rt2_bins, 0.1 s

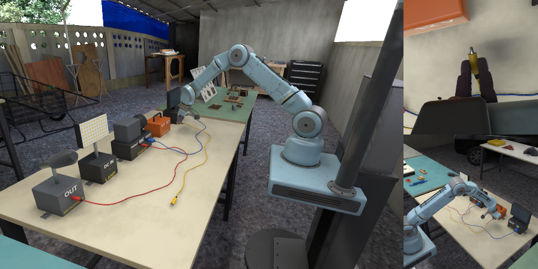R 699 -160 64, 33 0 -94, 1 -100 0, 10. Base. Camera 241 941 508, 26 -88 -40, -95 -30 5

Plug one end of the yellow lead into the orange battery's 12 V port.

0 130 131 127 128 128 128 255 128 128 128
